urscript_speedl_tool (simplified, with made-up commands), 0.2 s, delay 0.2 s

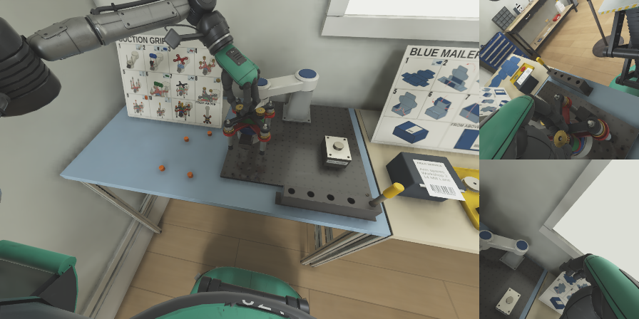R 289 -19 288, 1 100 0, 19 0 98, 96, tips 15 -12 123, 21 106 124, 4 106 125, -13 107 122, -28 104 102. L -7 291 393, 0 100 1, -82 -1 57, 16, tips 16 -30 124, 24 -61 125, 6 -63 125, -10 -42 56, -22 -41 51. Base. Head 11 45. Camera 480, -2 80 60, 100 3 0

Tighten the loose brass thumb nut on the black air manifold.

right: speedl(in_tool([0.000, 0.000, 0.000, 0.00, 0.00, 0.00]), a=5)
right: rq_move(0)
right: set_thumb([0.000, 0.000, 0.000])
right: set_index([0.000, 0.000, 0.000])
right: set_middle([0.000, 0.000, 0.000])
right: set_ring([0.000, 0.000, 0.000])
right: set_little([0.000, 0.000, 0.000])
left: speedl(in_tool([0.002, -0.001, -0.001, 0.02, 0.02, 0.93]), a=5)
left: rq_move(251)
left: set_thumb([0.000, 0.000, 0.000])
left: set_index([0.000, 0.000, 0.000])
left: set_middle([0.000, 0.000, 0.000])
left: set_ring([0.000, 0.000, 0.000])
left: set_little([0.000, 0.000, 0.000])
set_base([0.000, 0.000, 0.00])
set_head([0.00, 0.00])
